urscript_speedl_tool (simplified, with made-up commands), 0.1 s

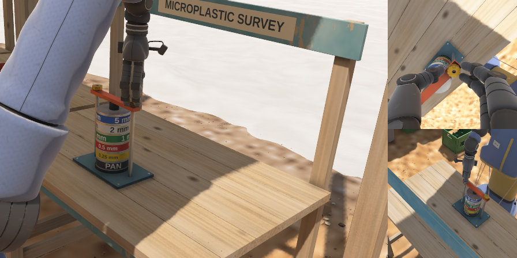R -136 389 1233, 0 100 0, -8 0 -100, 34, tips 0 -29 177, 15 28 178, -15 27 178. Base. Camera 652, 3 36 93, 100 -9 0

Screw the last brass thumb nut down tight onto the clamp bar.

speedl(in_tool([0.000, 0.000, 0.000, 0.04, 0.03, -1.93]), a=5)
rq_move(197)
set_thumb([0.000, 0.000, 0.000])
set_index([0.000, 0.000, 0.000])
set_middle([0.000, 0.000, 0.000])
set_base([0.000, 0.000, 0.00])
